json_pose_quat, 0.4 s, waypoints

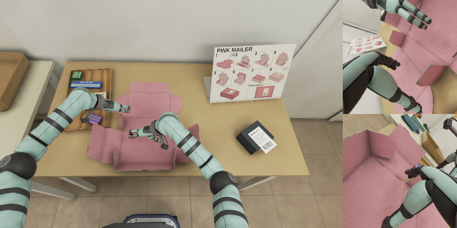R 509 1 78, 1 4 -100, 16 99 4, 81, tips 13 -31 90, 17 107 94, 4 105 94. L 632 131 123, 34 1 -94, -1 100 0, 81, tips 12 10 103, 18 -88 105, 3 -90 105. Base. Camera 178 -86 897, 49 -4 -87, -1 -100 4
{"right": {"position": [0.509, 0.001, 0.078], "rotation": [0.002, 0.082, 0.996, 0.018], "gripper": 0.081, "thumb": [0.013, -0.031, 0.090], "index": [0.017, 0.107, 0.094], "middle": [0.004, 0.105, 0.094]}, "left": {"position": [0.632, 0.131, 0.123], "rotation": [0.174, -0.006, 0.985, 0.002], "gripper": 0.081, "thumb": [0.012, 0.010, 0.103], "index": [0.018, -0.088, 0.105], "middle": [0.003, -0.090, 0.105]}, "base": [0.000, 0.000, 0.000]}

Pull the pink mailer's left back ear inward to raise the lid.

{"right": {"position": [0.507, 0.001, 0.073], "thumb": [0.012, -0.030, 0.091], "index": [0.018, 0.104, 0.094], "middle": [0.004, 0.109, 0.093]}, "left": {"position": [0.632, 0.131, 0.122], "rotation": [0.175, -0.007, 0.985, 0.002], "thumb": [0.013, 0.006, 0.104], "index": [0.018, -0.087, 0.105], "middle": [0.003, -0.088, 0.105]}}
